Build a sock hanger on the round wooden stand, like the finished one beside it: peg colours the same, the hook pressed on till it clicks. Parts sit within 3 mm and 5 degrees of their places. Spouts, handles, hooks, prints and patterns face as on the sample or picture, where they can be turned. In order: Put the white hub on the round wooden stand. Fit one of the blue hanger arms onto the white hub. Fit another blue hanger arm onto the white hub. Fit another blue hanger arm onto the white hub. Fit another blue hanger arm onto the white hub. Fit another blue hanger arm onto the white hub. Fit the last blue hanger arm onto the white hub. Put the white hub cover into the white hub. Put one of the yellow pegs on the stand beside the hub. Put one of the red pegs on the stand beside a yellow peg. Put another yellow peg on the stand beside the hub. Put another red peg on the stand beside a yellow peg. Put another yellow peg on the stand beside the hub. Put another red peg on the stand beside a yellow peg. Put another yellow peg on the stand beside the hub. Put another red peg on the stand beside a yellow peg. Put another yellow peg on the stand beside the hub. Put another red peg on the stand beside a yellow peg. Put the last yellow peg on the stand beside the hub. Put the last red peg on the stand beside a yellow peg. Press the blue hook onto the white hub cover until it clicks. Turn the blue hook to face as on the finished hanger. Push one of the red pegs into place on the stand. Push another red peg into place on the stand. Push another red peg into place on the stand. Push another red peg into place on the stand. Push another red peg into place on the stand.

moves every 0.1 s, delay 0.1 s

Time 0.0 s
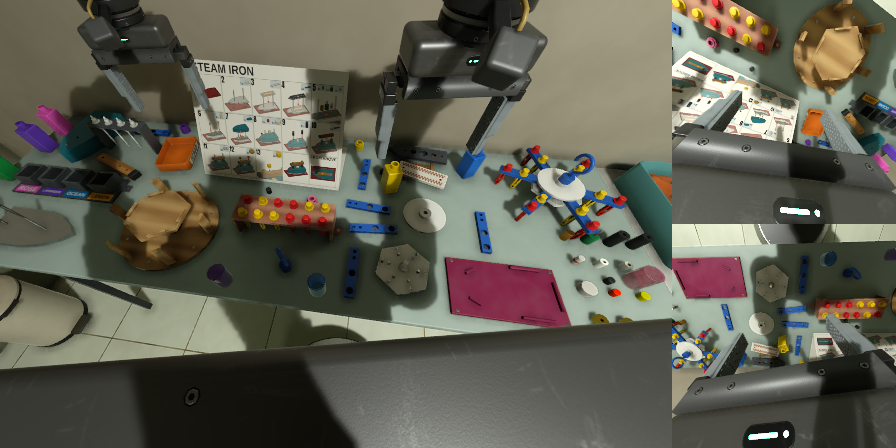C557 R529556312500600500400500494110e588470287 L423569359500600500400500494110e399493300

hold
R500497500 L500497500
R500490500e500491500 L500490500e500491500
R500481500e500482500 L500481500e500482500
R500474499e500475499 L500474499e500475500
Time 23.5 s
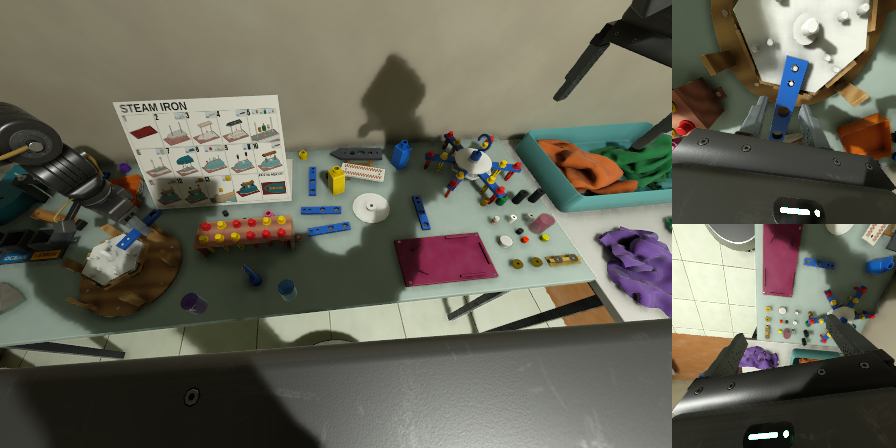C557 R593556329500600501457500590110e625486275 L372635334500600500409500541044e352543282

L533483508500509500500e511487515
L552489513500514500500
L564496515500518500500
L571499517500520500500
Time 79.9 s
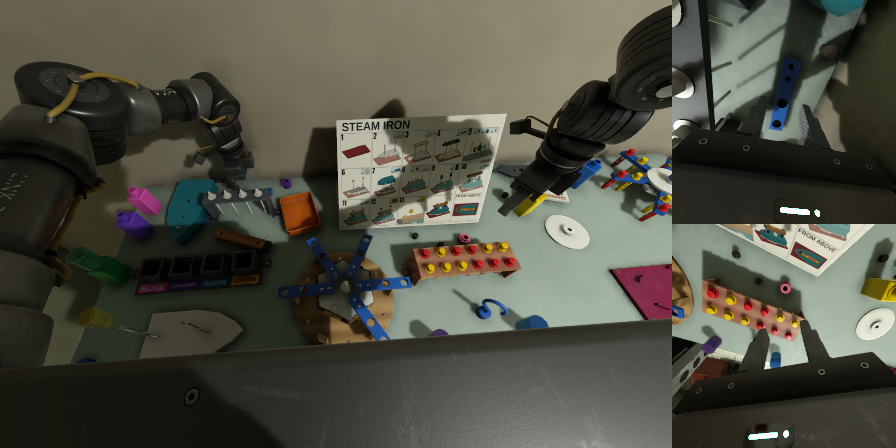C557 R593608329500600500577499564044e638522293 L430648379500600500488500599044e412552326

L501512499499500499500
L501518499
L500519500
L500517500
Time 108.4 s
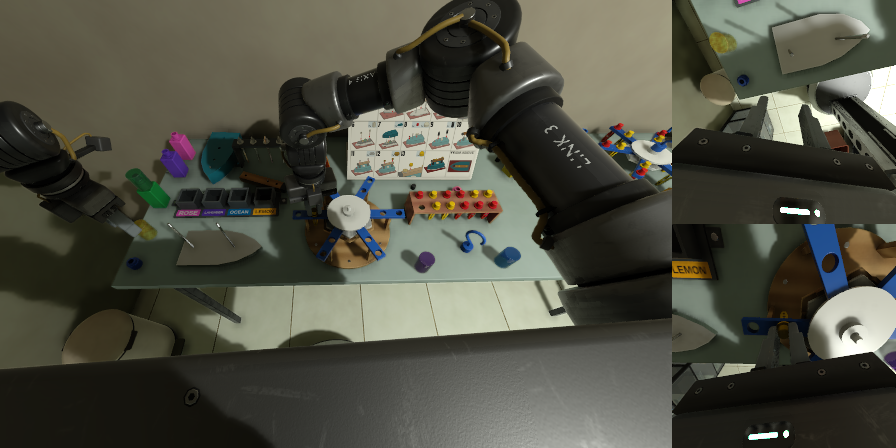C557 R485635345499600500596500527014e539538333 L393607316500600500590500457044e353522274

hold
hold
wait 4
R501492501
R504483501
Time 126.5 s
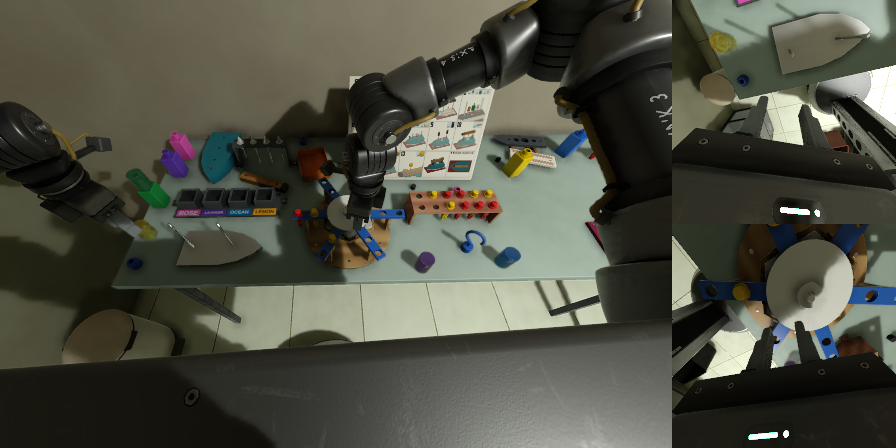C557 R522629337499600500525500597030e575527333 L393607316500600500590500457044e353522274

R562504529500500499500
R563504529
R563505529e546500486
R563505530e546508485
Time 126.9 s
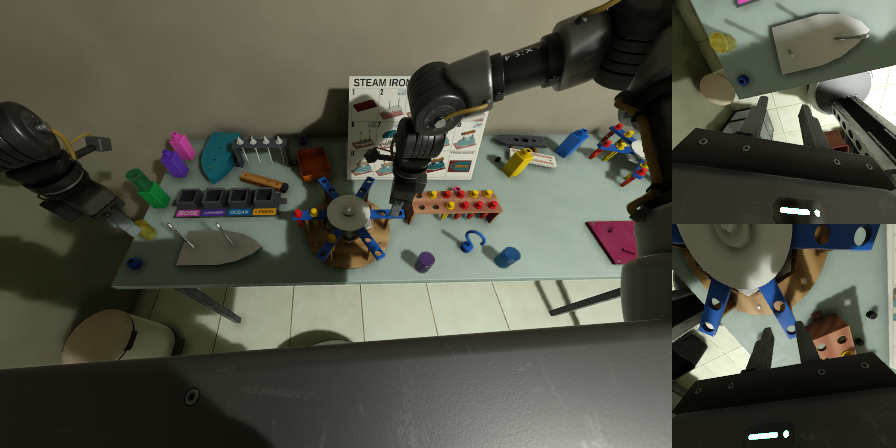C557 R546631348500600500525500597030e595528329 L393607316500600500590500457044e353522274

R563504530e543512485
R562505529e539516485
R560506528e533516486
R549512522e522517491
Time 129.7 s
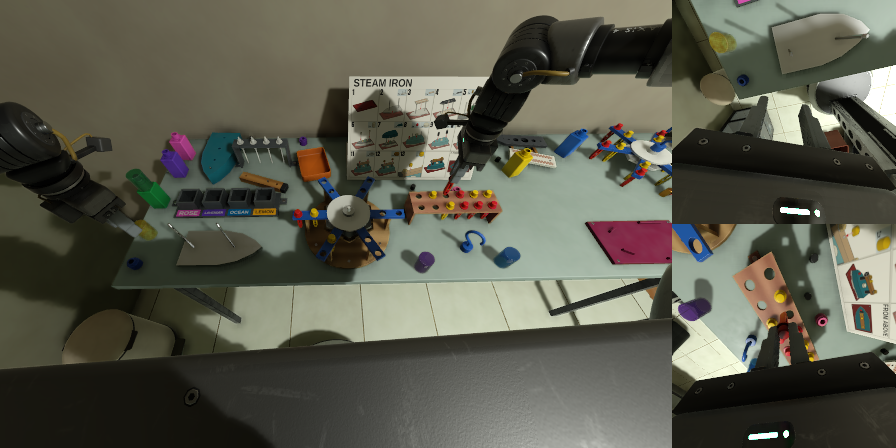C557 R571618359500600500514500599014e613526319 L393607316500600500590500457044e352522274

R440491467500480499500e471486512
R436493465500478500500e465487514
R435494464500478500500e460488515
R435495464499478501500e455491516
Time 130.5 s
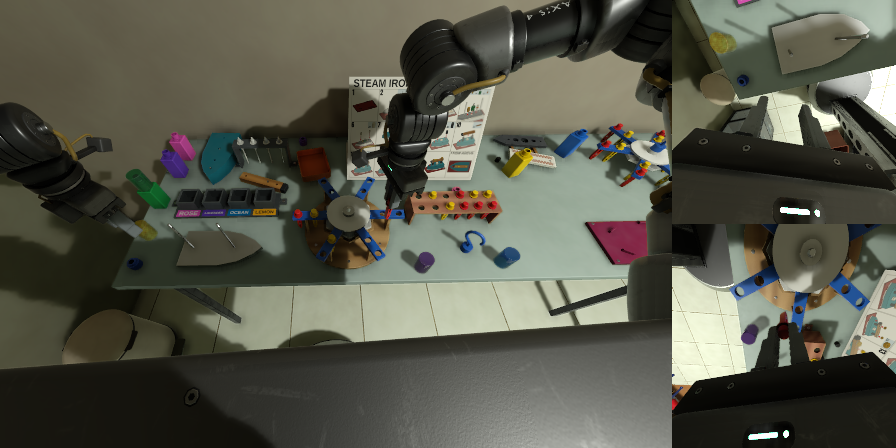C557 R522614332501600501457500590014e580518330 L393608316500600500590500457044e353522274

R435496464500478501500
R437498465499478501500e435495499
R442502468499480500500
R451506473500483500500
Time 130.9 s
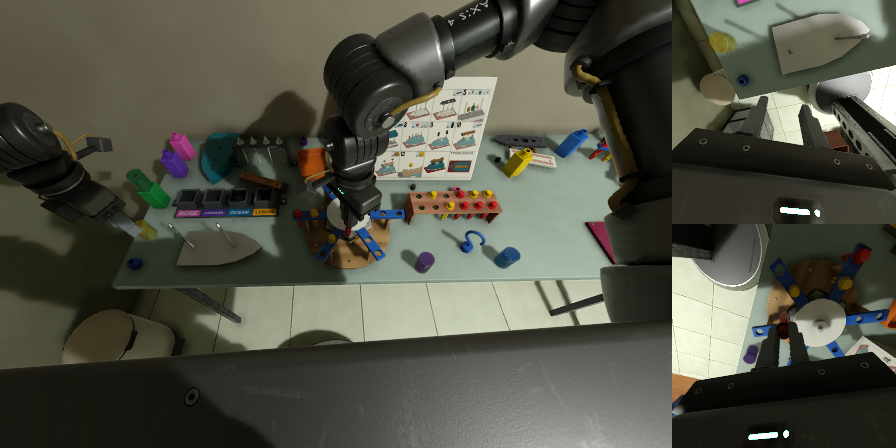C557 R498614319501600500434500575014e555517330 L393608316500600500590500457044e353522274

R467512481500489500500
R482515490500494501500
R494512497500498501500
R499507500
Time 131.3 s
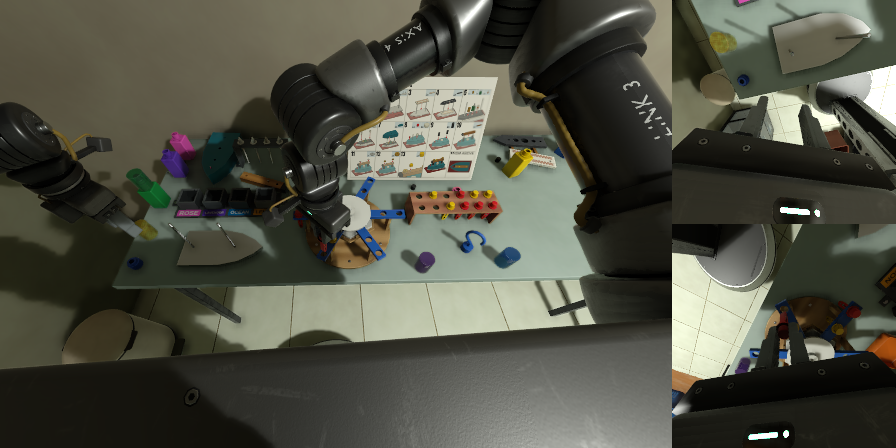C557 R492618315500600500428500570014e544520330 L393608316500600500590500457044e353522274

hold
hold
hold
hold
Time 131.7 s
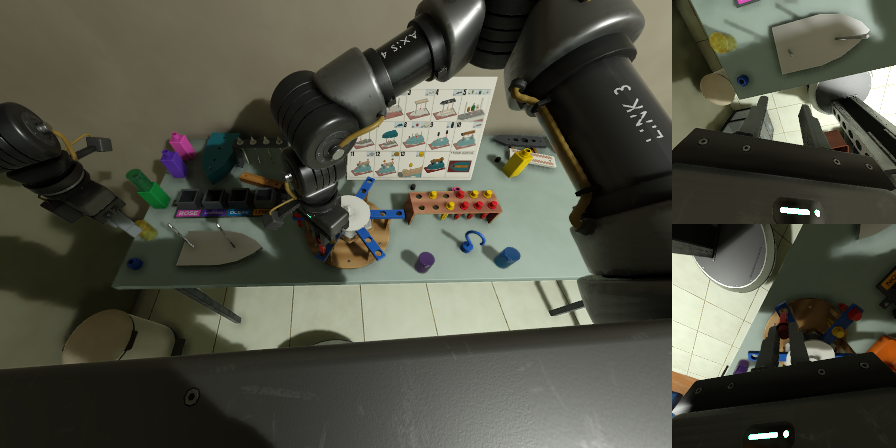C557 R491619315500600500428500570014e544521330 L393608316500600500590500457044e353522274

hold
hold
hold
R500508499
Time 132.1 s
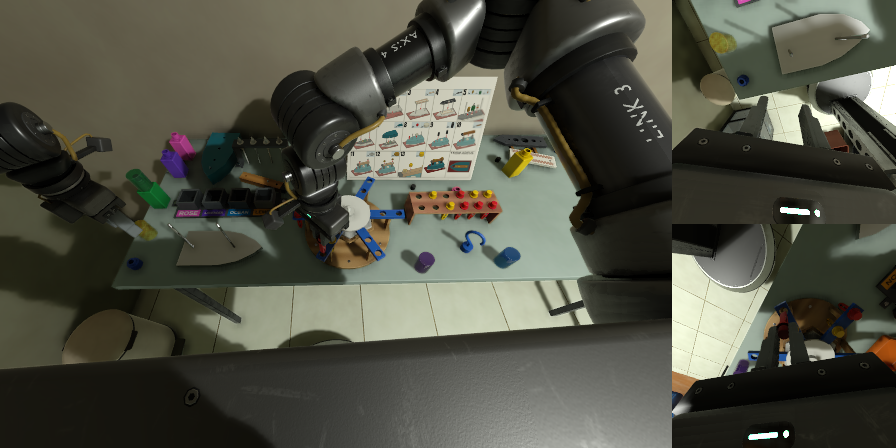C557 R491619316500600500428500570014e544521330 L393608316500600500590500457044e353522274

R501518499
R501528499
R500531500
R500528500
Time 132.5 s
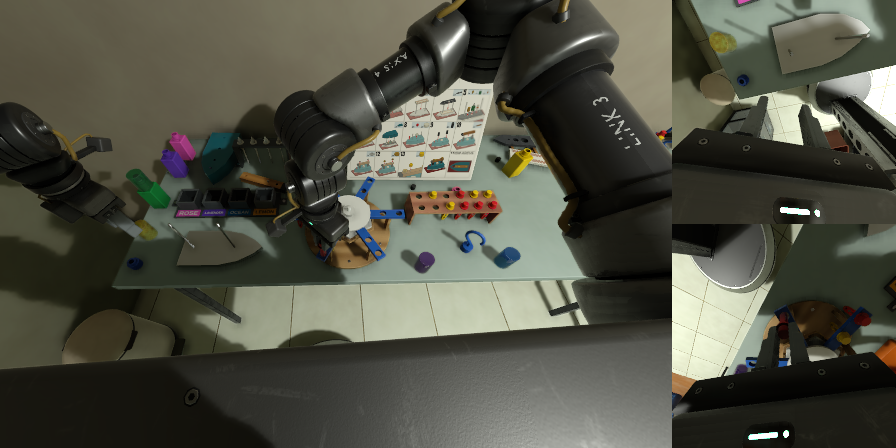C557 R492628315500600500428500570014e542528332 L393608316500600500590500457044e353522274

R500521500
R500515500
R500511499
hold
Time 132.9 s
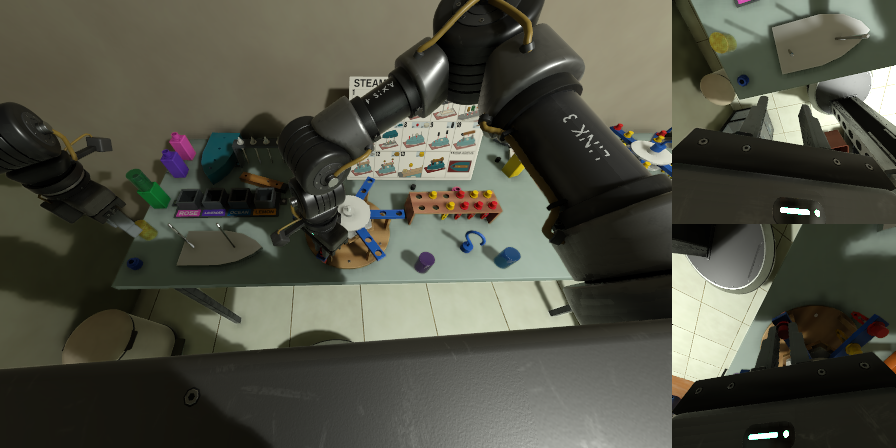C557 R491635315500600500428500570014e541534333 L393608316500600500590500457044e353522274

R501502500
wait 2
R500500500
R500500500500500500516
hold
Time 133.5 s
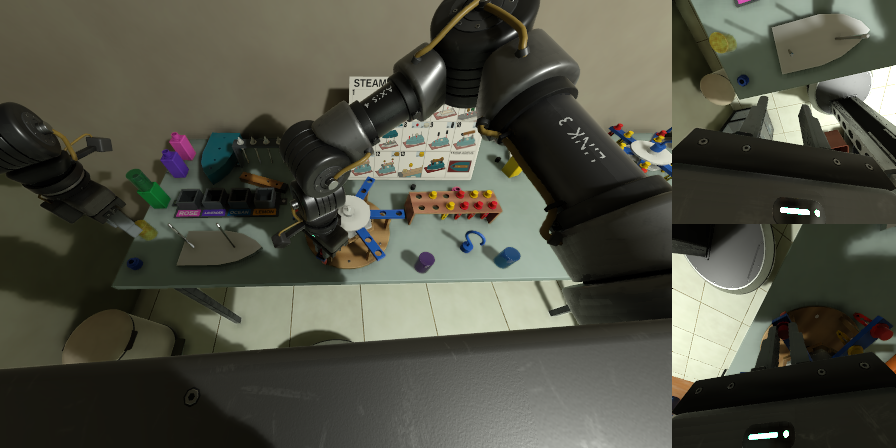C557 R492635315500600500428500570021e541534333 L393608316500600500590500457044e353522274

hold
hold
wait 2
R501492500
R503484502500501500500
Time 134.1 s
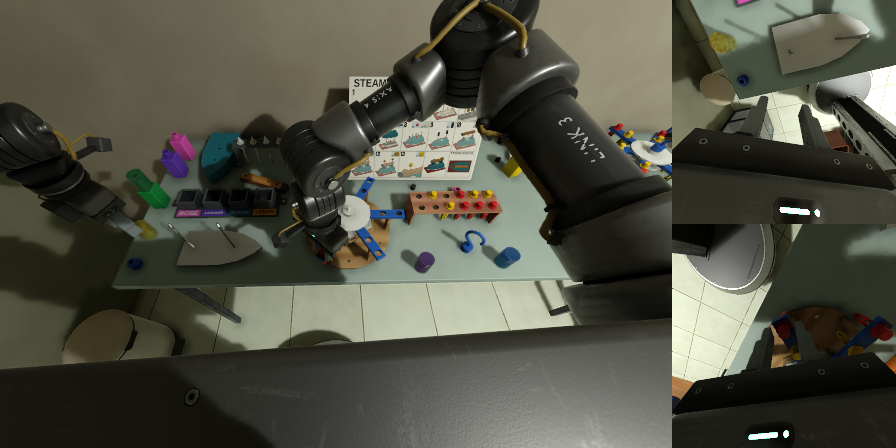C557 R492635315500600500428500570030e541534333 L393608316500600500590500457044e353522274

R512480507500504500500
R523484514500507500500
R538491523500511500500e543490505
R550498531500514500500e554495505
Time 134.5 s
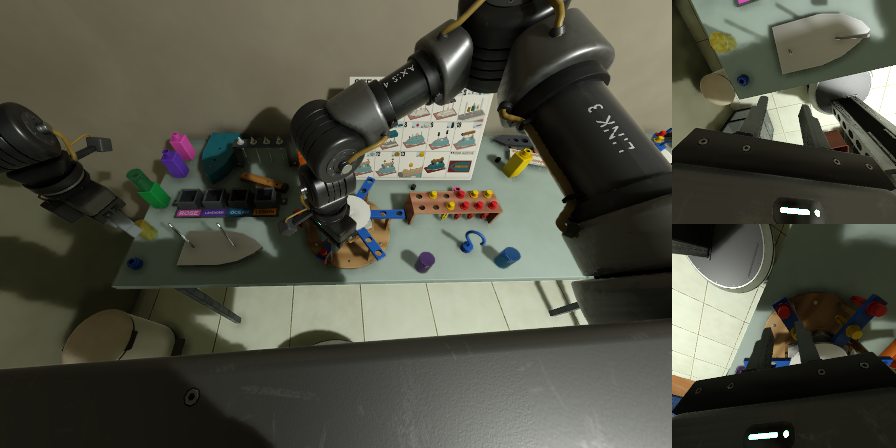C557 R500628320500600500434500575030e551529334 L393608316500600500590500457044e353522274

R557502535500516500500e562499504
R560504537500517500500e563503501
R559504536500517500500e561503497
R559505536500517500500e557502493
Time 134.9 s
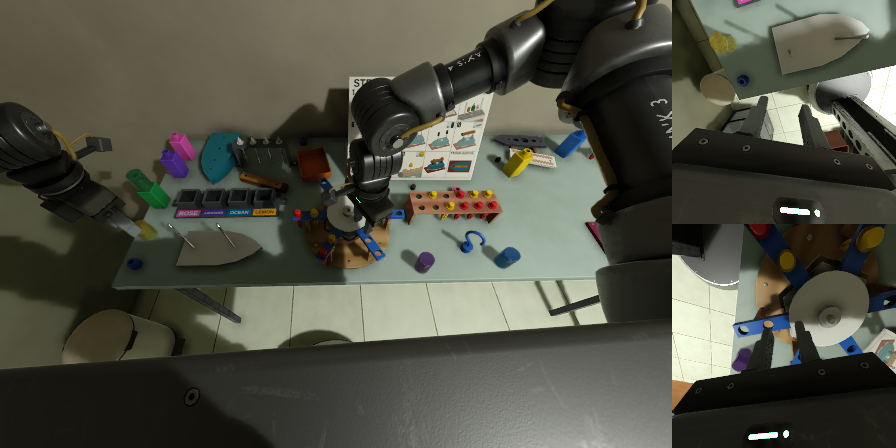C557 R521630334500600500452500588030e574529334 L393608316500600500590500457044e352522274

R559505536500517500500
R560504537500517500500
R559504536500517500500
R560505537500517499500
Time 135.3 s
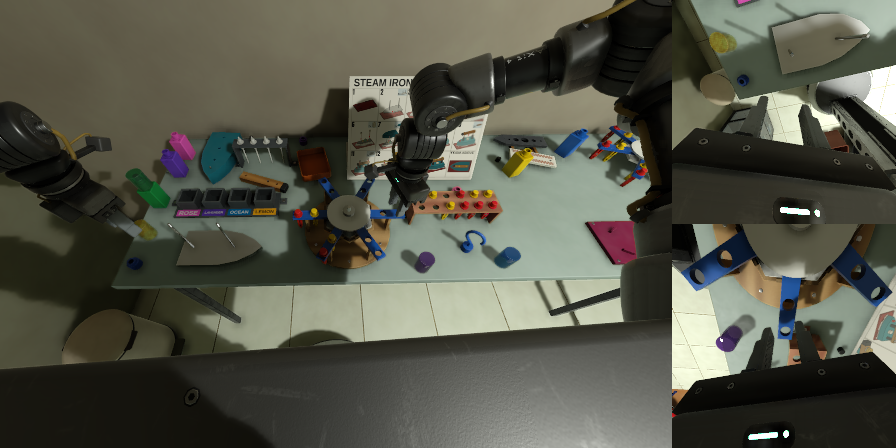C557 R544631348499600500473500596030e594530329 L393607316500600500590500457044e353522274

R558505536500517499500
R555506534500516499500
R545511528501513500500
R534516521501509500500
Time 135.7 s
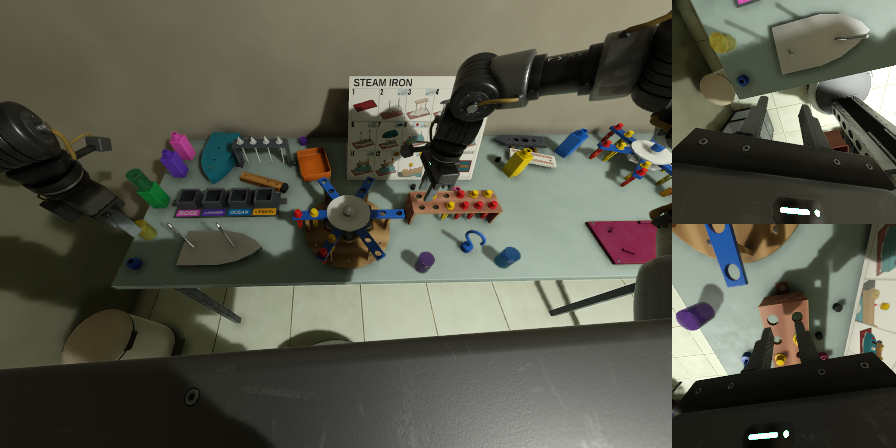C557 R565634360500600500494500600030e605534326 L393607316500600500590500457044e353522274

R519518511501505500500
R507515505
R501510501
hold
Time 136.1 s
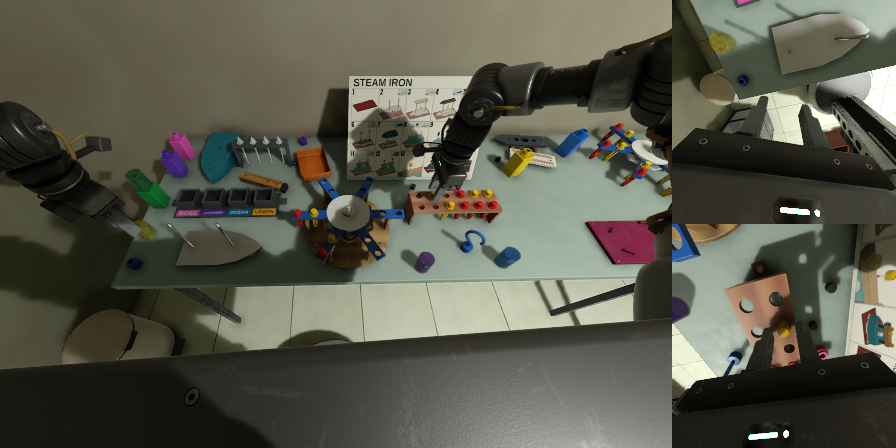C557 R570640363500600500498500600030e607538325 L393607316500600500590500457044e353522274

hold
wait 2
R500500500500500500478
hold
hold
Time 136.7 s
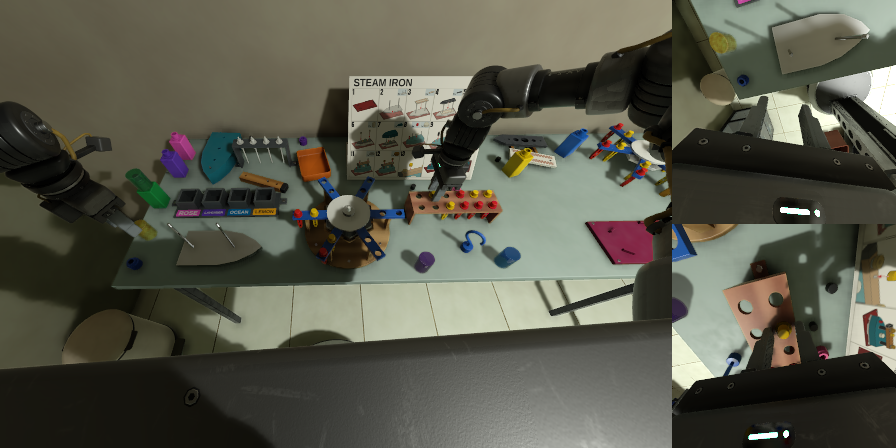C557 R570640364500600500498500600021e607538325 L393607316500600500590500457044e353522274

hold
hold
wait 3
R500489500
R500477500e500482497
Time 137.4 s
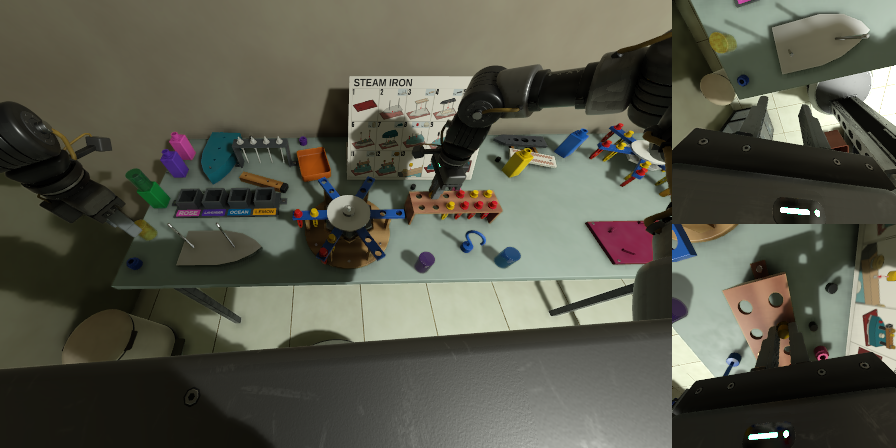C557 R570639363500600500498500600014e607538325 L393607316500600500590500457044e353522274

R500463500
R498457499500501500500
R490458499499504500500
R480467500499509500500
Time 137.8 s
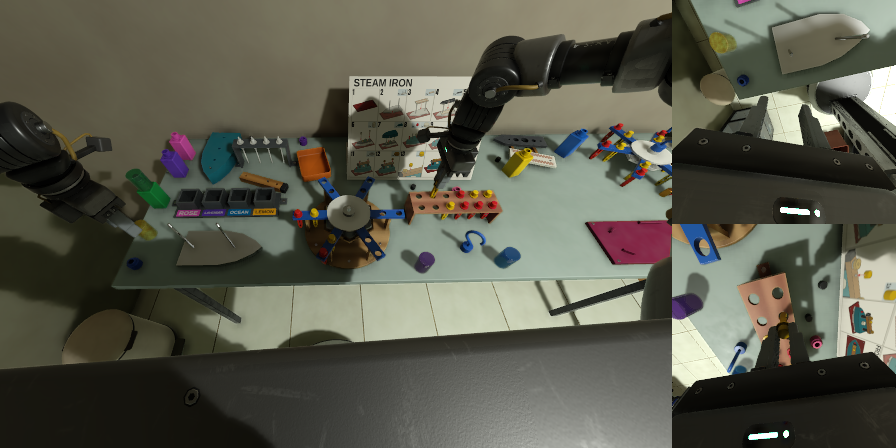C557 R569624364499600501500499600014e607528323 L393607316500600500590500457044e353522274

R461478501499516499500
R444487501500522499500
R432493501500526500500
R427495500500529500500
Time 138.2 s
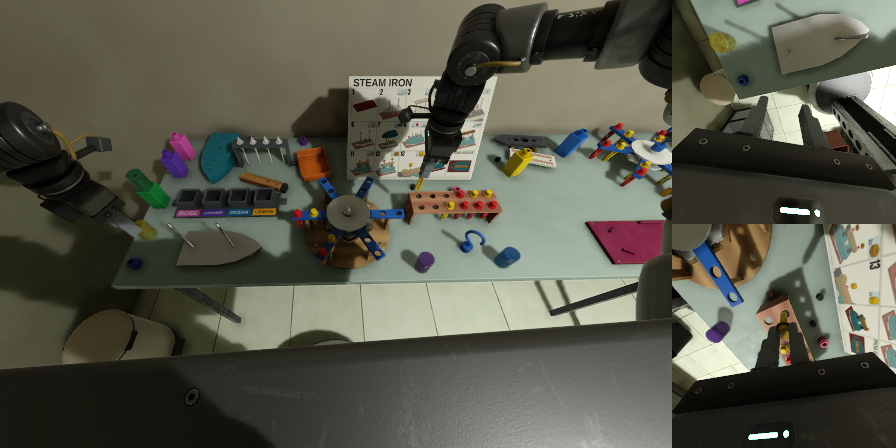C557 R550618364500600500526500597014e594526328 L393607316500600500590500457044e353522274

R426496500500530500500
R427497500500530500500e438503513
R427497501500530501500e434496507
R428497501500529501500
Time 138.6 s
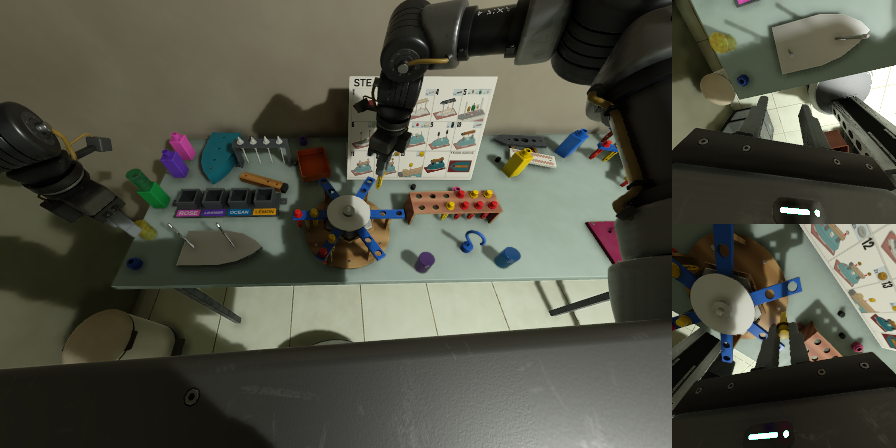C557 R518616364500600499565501576014e571526333 L393607316500600500590500457044e353522274

R433498500501527500500
R440500500500524500500e442506497
R457505500500518500500e454502495
R474507501500511500500
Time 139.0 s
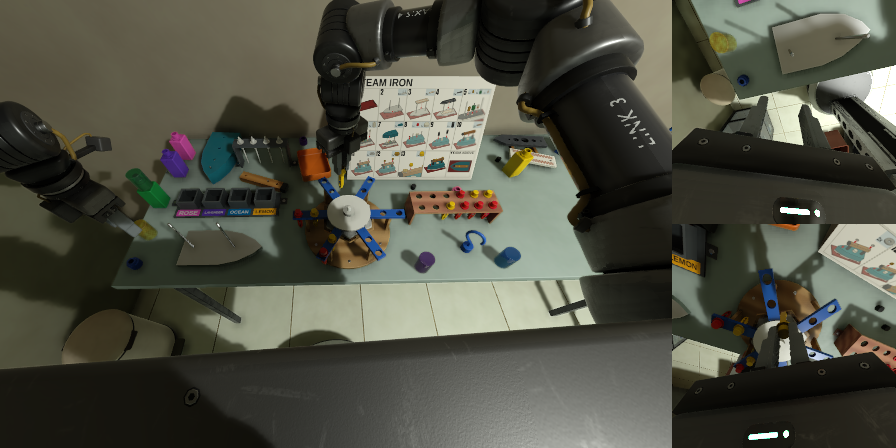C557 R499616364500600499583500556014e548528333 L393607316500600500590500457044e353522274

R489507500501505500500
R497505500
hold
R500500500500500501500
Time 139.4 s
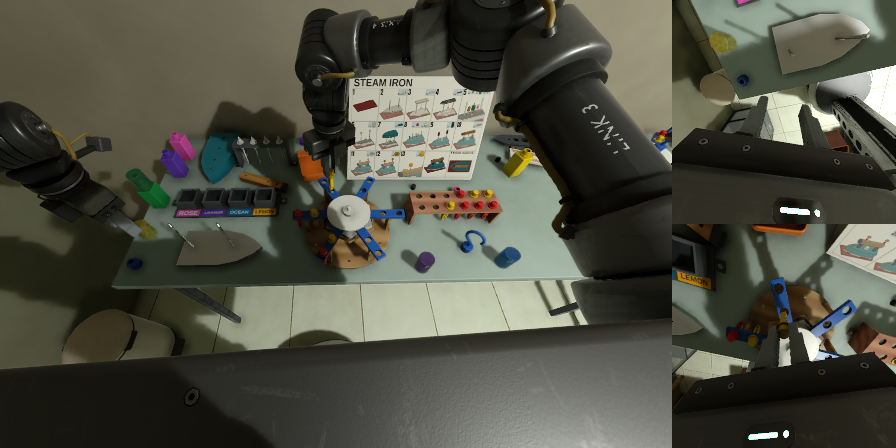C557 R496619364500600500586500552014e545529332 L393607316500600500590500457044e353522274

hold
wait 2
R501500500
hold
hold
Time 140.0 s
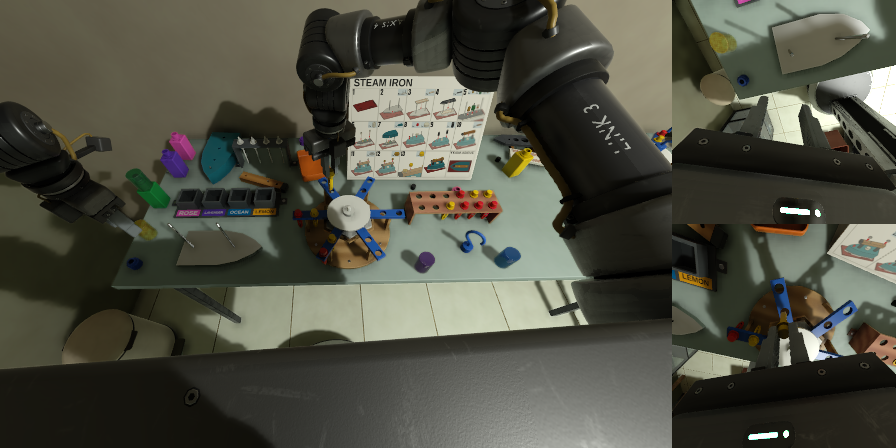C557 R496619364500600500586500552014e545529333 L393607316500600500590500457044e353522274

hold
R501504500500500499500
R502508500
R501516500
R501522500
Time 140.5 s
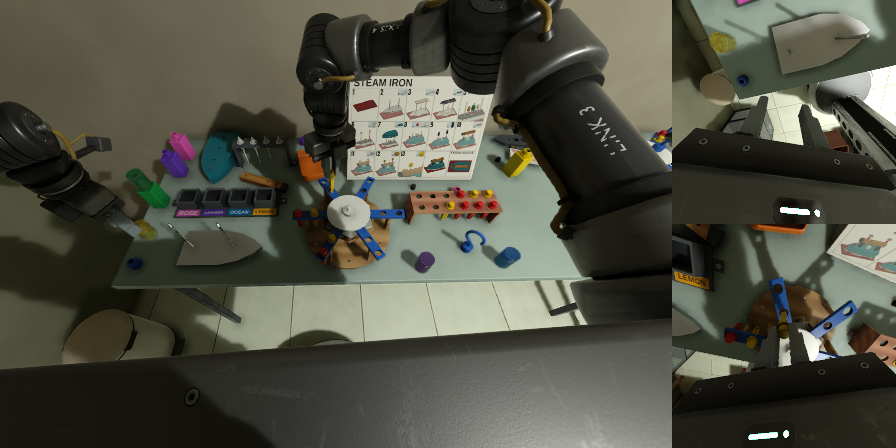C557 R496623364501600500586500552014e545531333 L393607316500600500590500457044e353522274

R500527500
R501527500
R500522500
R500516499
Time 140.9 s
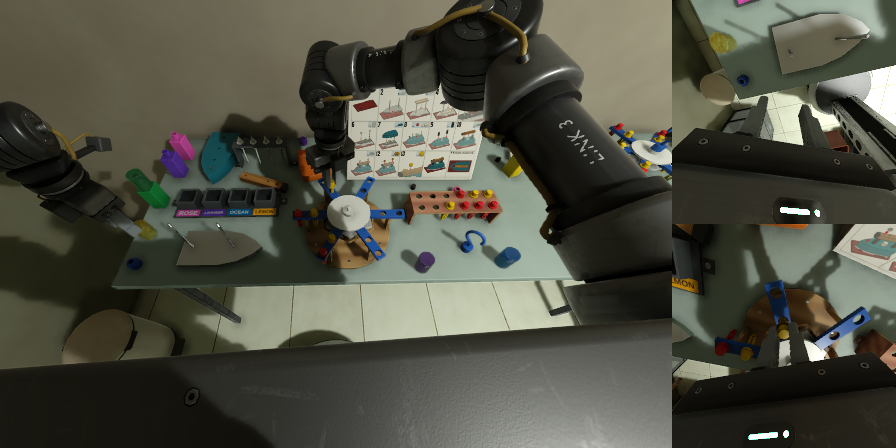C557 R496631364501600500586500552014e544538334 L393607316500600500590500457044e353522274

R500511500
R500509500
R500506500
hold
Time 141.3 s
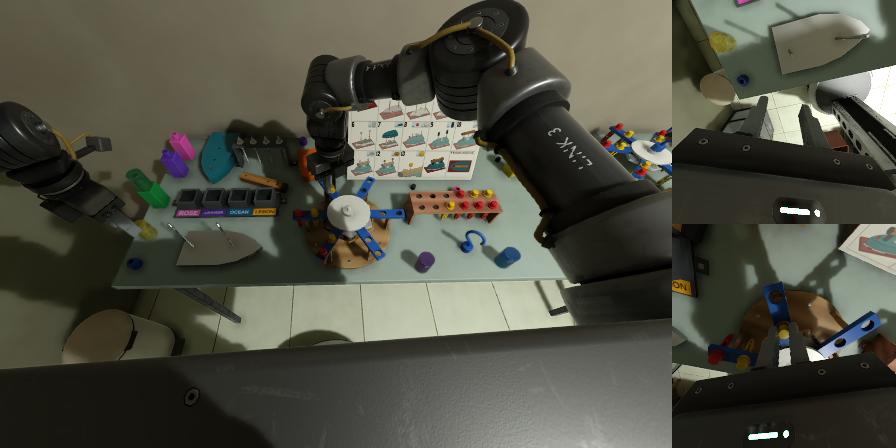C557 R496635364501600500586500552014e543540334 L393607316500600500590500457044e353522274

hold
hold
R501500500500500500516
hold
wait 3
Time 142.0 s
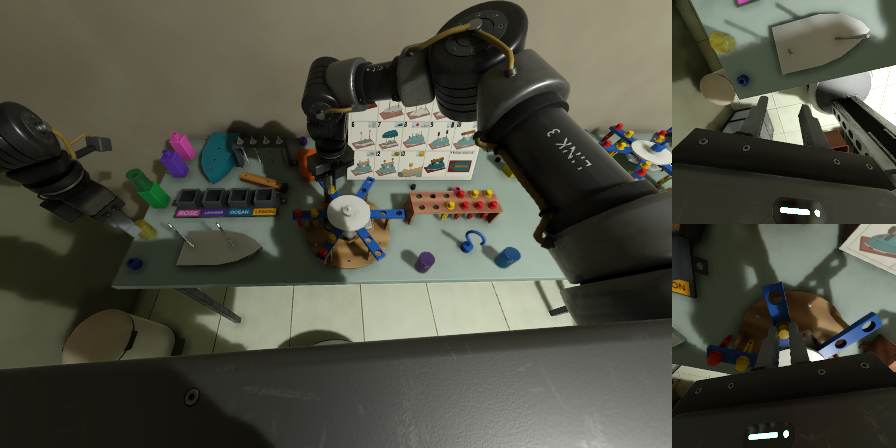C557 R496635364501600500586500552017e544540334 L393607316500600500590500457044e353522274

hold
hold
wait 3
R501491500
R504483499
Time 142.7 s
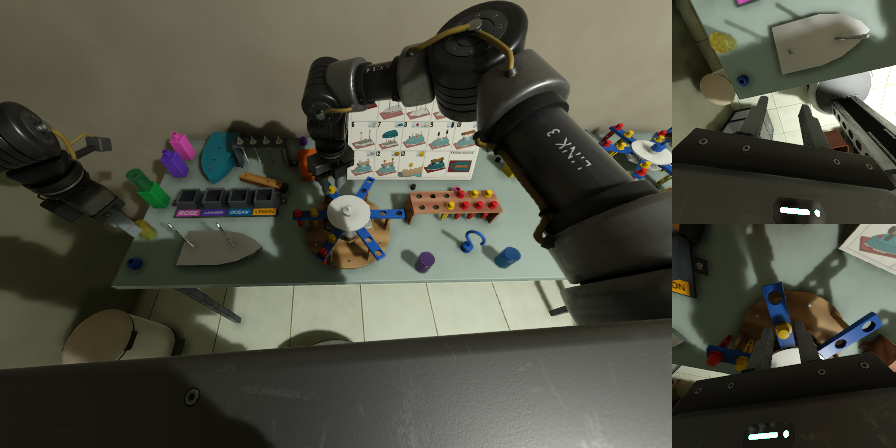C557 R496635364501600500586500552030e544540334 L393607316500600500590500457044e353522274

R515479498
R529484496
R547491495
R560498494
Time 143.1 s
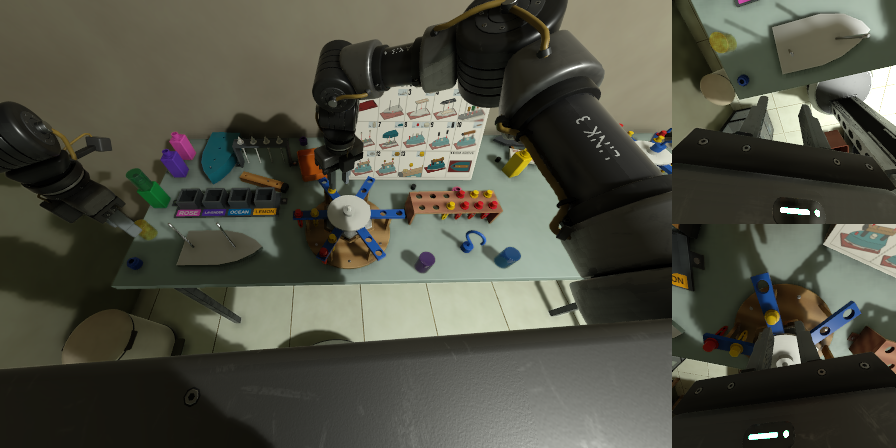C557 R509628363501600500586499552030e555534335 L393607316500600500590500457044e353522274

R568502493
R570504492
R570504491e564495491
R571505491e562495487
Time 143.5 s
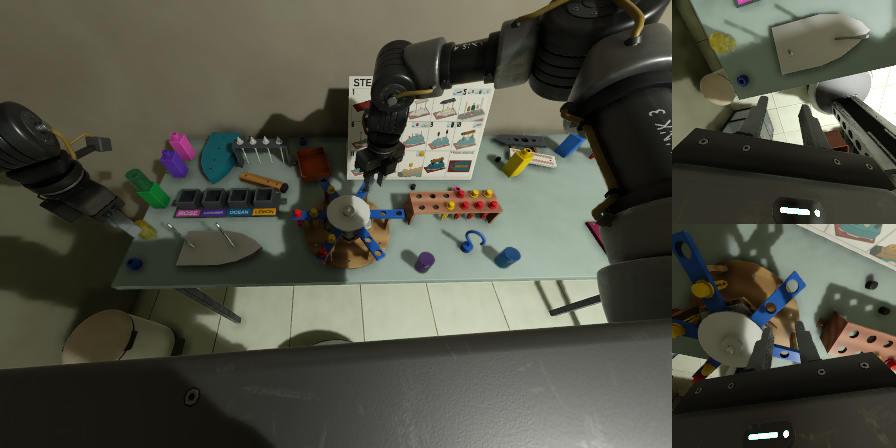C557 R532629360500600500586500552030e580533334 L393607316500600500590500457044e352522274

R571504492
R570504492
R571504492
R570505492
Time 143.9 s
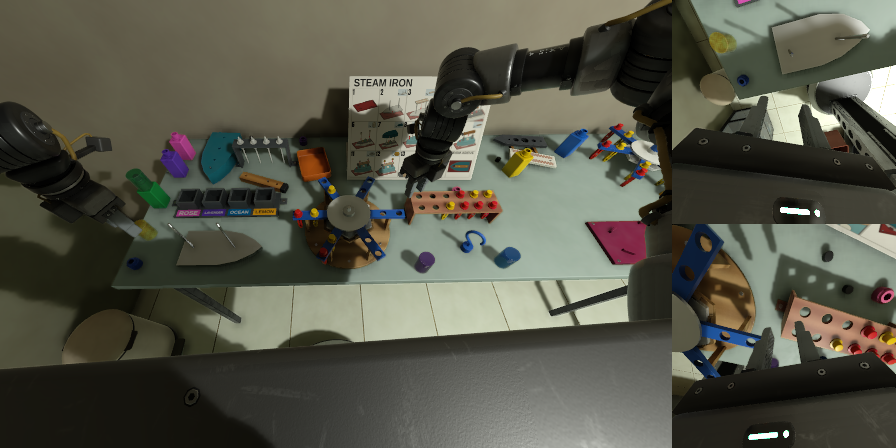C557 R559631357500600500586500552030e603532326 L393607316500600500590500457044e353522274

R569505493
R566506493500500500500e550511470
R555511494
R541516495
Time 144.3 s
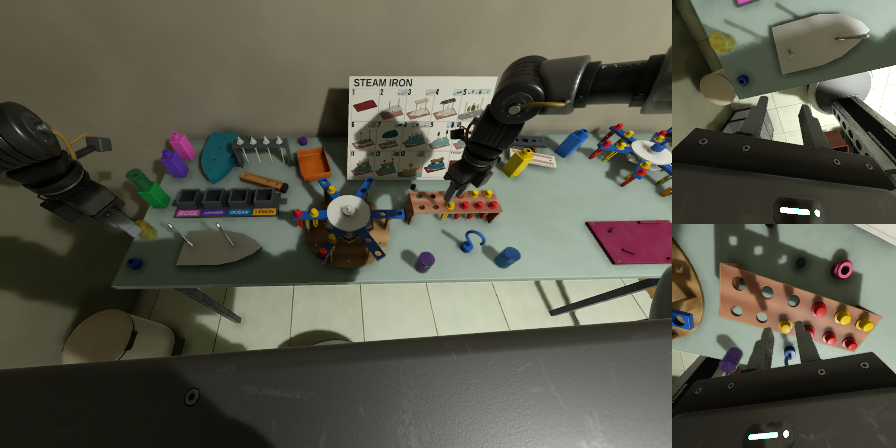C557 R584634354500600500586500552030e622536316 L393607316500600500590500457044e353522274

R523517497
R510516499
R501510500
hold
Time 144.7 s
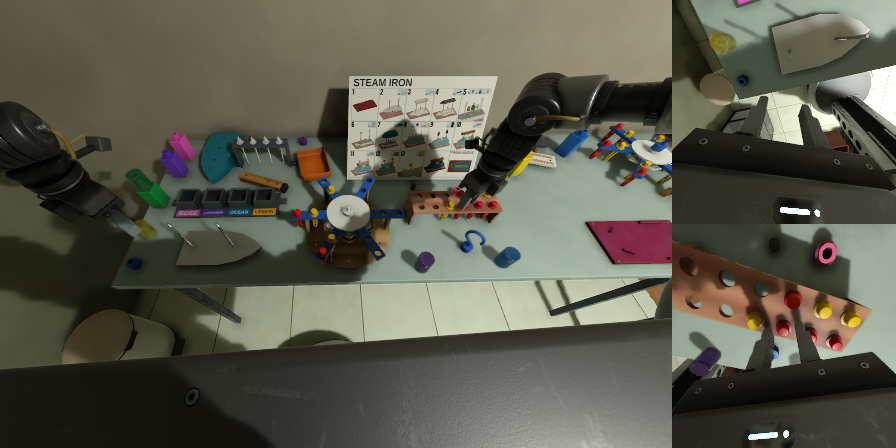C557 R590640354500600500586500552030e625540314 L393607316500600500590500457044e353522274

hold
hold
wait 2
R500500500500500500478
hold
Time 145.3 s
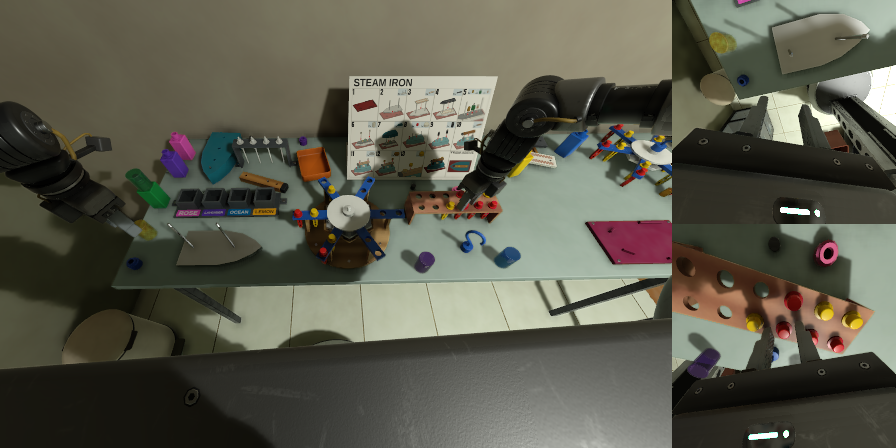C557 R590640354500600500586500552030e625540314 L393607316500600500590500457044e353522274

hold
hold
hold
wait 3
R500489500
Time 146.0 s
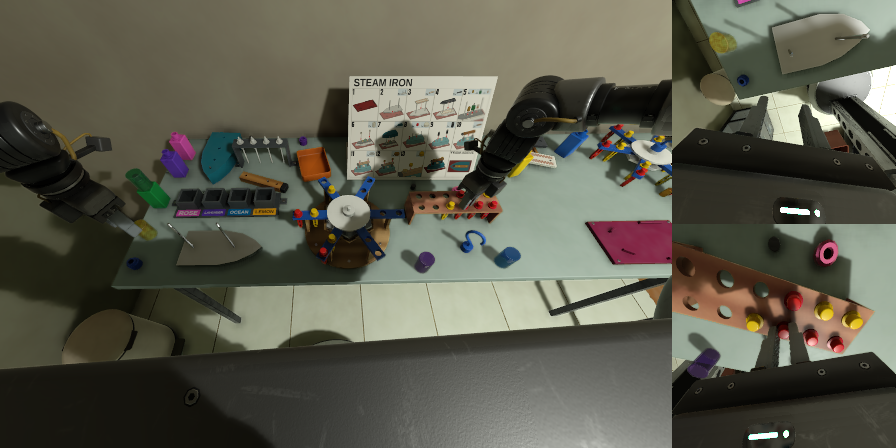C557 R590640354500600500586500552015e625540314 L393607316500600500590500457044e353522274

R500477500
R499463500
R498457499
R491458501500503500500
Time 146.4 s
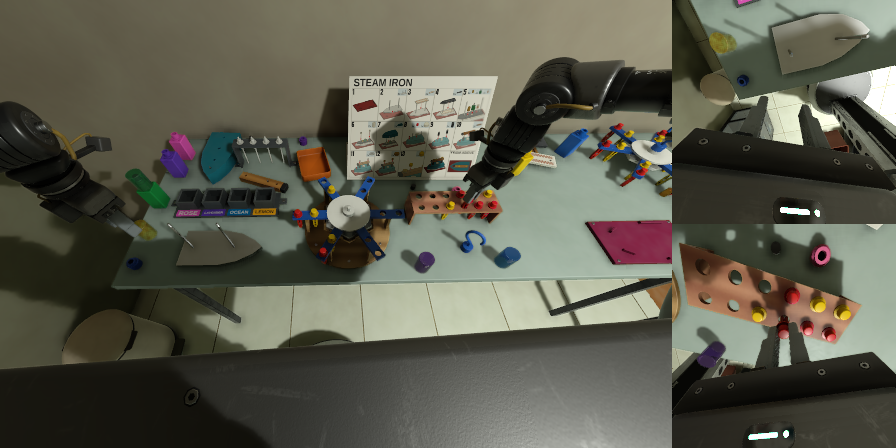C557 R590626354500600500586500551015e626534311 L393607316500600500590500457044e353522274

R480466504499506500500e488479505
R462478508499511500500e474484517
R446487512500516500500e462489526
R434493514500520500500
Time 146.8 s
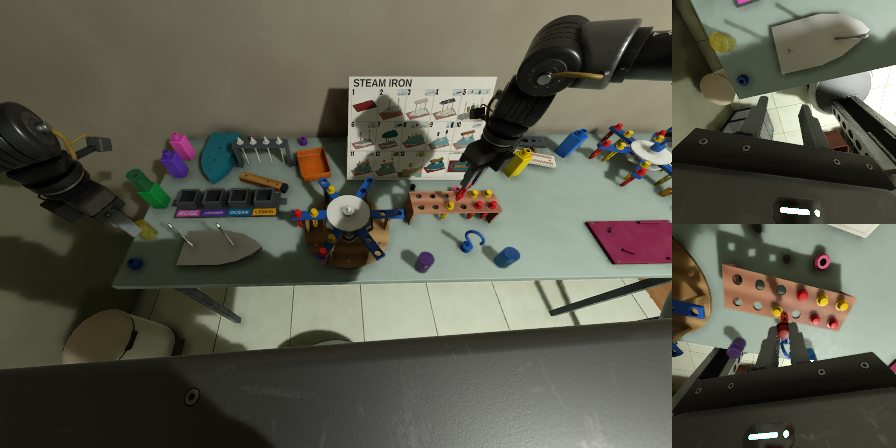C557 R577618356500600500592500540015e618527316 L393607316500600500590501457044e352522274

R429496514500521500500
R427498513500522500500
R428498513500522500500e440497525
R428498514500522501500e435493521
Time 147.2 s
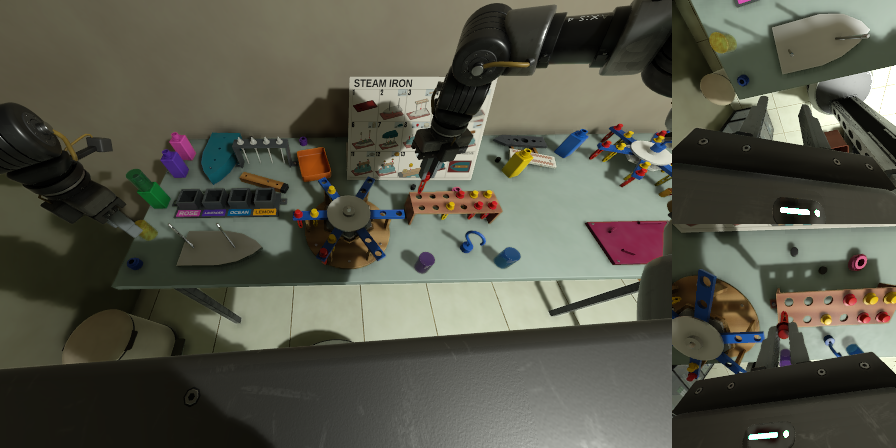C557 R550617362500600499599500512015e596527328 L393608316500600500590500457044e353522274

R429497515501521500500
R428497514501521500500
R428498514501522500500
R429498514500522501500e427503504
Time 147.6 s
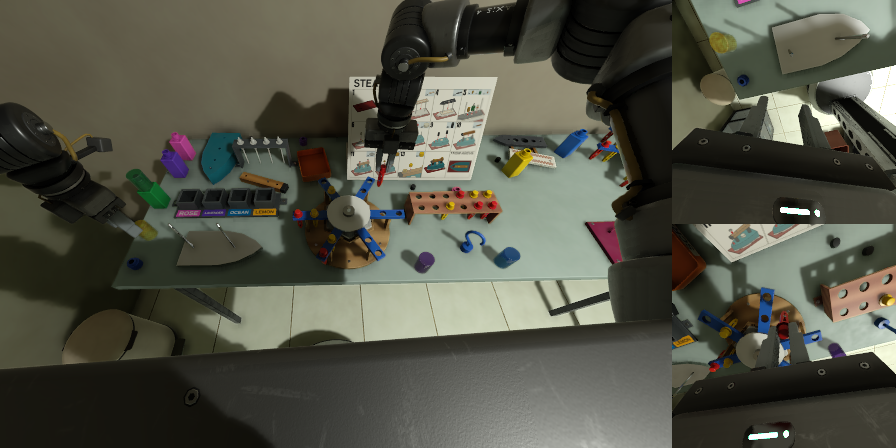C557 R523616367500600500599500484015e571528334 L393608316500600500590500457044e353522274

R429498514500522501500e423502498
R434498513501520500500
R441500511501517500500
R458505508501512500500
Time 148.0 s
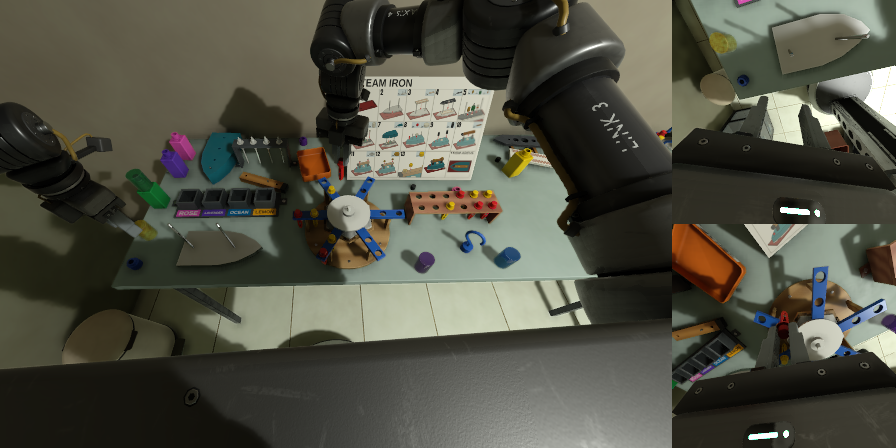C557 R497616372500600500591500458015e542530332 L393608316500600500590500457044e353522274

R475508505500508500500
R489508503
R497505501
hold
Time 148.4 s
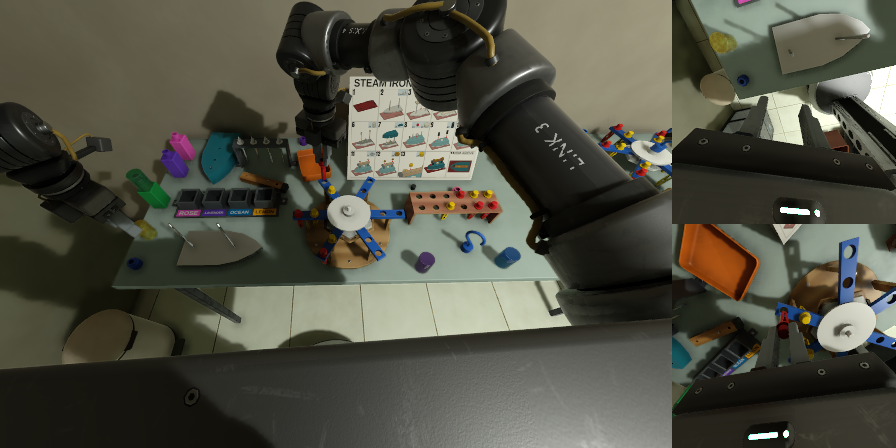C557 R490619374500600500588500452015e532534330 L393607316500600500590500457044e353522274

R501500500
hold
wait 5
R501500500
hold
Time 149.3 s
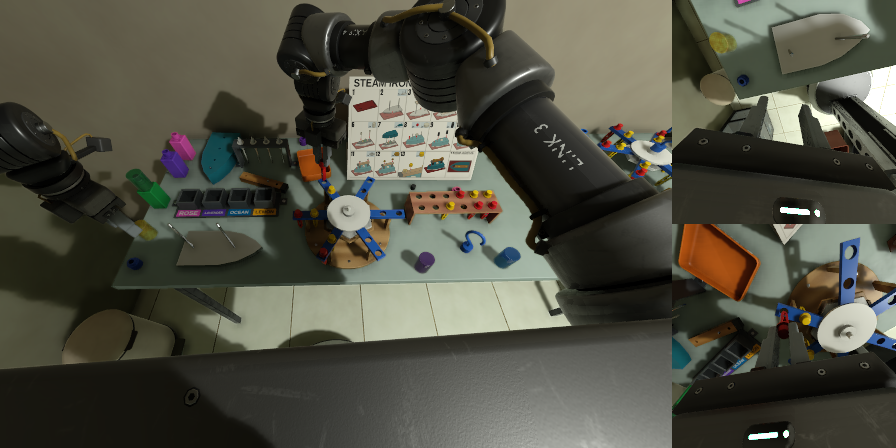C557 R491619374500600500588500452015e533534330 L393608316500600500590500457044e353522274

hold
hold
R500508500
R500518500500501500500
R500528499
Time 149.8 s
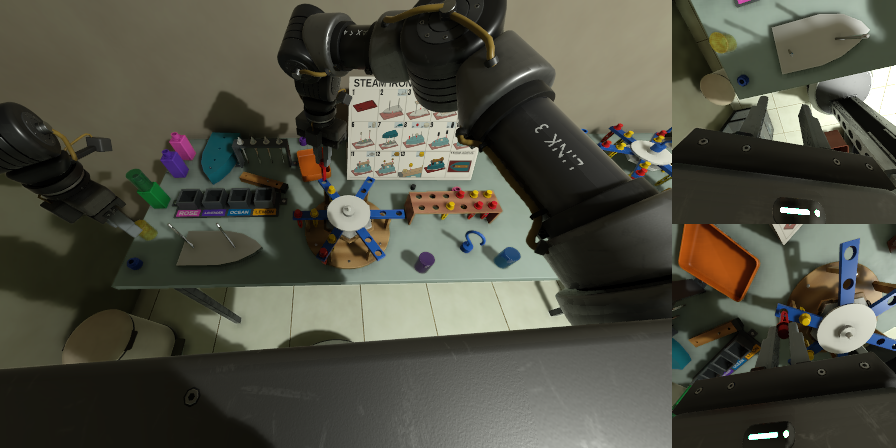C557 R491620374500600500588500452015e532536331 L393607316500600500590500457044e353522274

R500532500
R500528500
R500521500
R500514500
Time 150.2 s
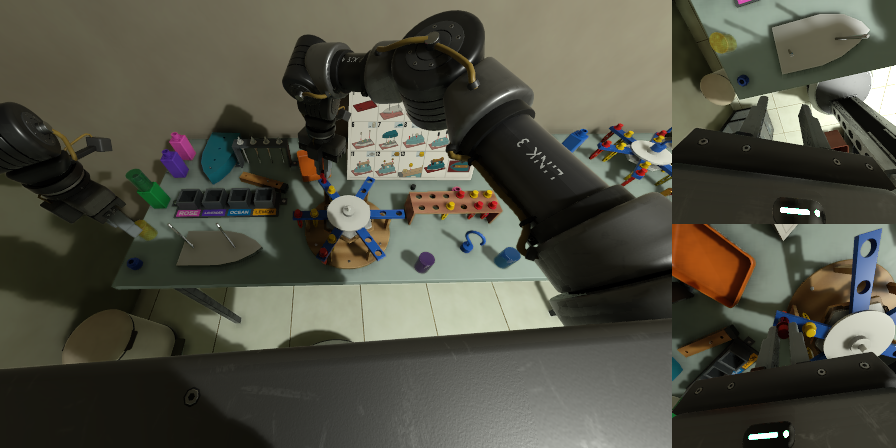C557 R491631374500600499587500451015e532544331 L393607316500600500590500457044e353522274

R500511500
R500507500
hold
hold
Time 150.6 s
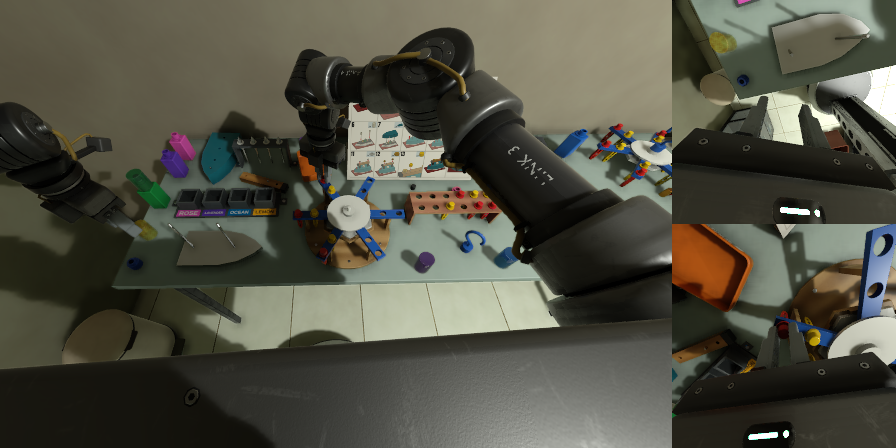C557 R491635374500600500587500451015e531546331 L393607316500600500590500457044e353522274

hold
R501499499500500500515
hold
hold
R500500500
